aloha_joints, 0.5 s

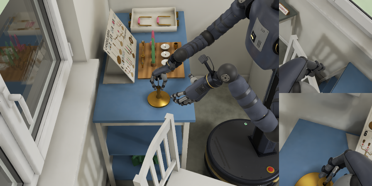R joints 30 19 -42 98 5 -81 77, 586 -90 100, 13 29 -95, 89 -46 -2, 19, tips 15 28 124, 24 62 125, 6 63 125, -10 43 56, -22 42 51. L joints 43 47 -14 118 63 -89 102, 552 218 394, 25 -80 -55, -75 -52 42, 96, tips 15 12 123, 21 -106 124, 4 -106 125, -13 -107 122, -28 -104 102. Torso joints 770. Base. Camera 843 1122 1332, -9 -69 -72, -98 18 -6
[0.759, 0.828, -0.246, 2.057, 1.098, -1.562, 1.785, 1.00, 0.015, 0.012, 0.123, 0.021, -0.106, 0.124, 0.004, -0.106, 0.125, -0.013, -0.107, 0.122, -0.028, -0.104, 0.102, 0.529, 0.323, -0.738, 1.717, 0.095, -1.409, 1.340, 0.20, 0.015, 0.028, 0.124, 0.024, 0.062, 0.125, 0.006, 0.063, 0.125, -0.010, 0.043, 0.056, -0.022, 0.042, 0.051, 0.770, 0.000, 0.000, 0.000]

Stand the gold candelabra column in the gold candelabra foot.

[0.759, 0.828, -0.246, 2.057, 1.098, -1.562, 1.785, 1.00, 0.015, 0.012, 0.123, 0.021, -0.106, 0.124, 0.004, -0.106, 0.125, -0.013, -0.107, 0.122, -0.028, -0.104, 0.102, 0.528, 0.323, -0.738, 1.714, 0.093, -1.405, 1.341, 0.37, 0.015, 0.020, 0.124, 0.024, 0.073, 0.125, 0.006, 0.074, 0.126, -0.010, 0.042, 0.059, -0.021, 0.040, 0.053, 0.770, 0.000, 0.000, 0.000]
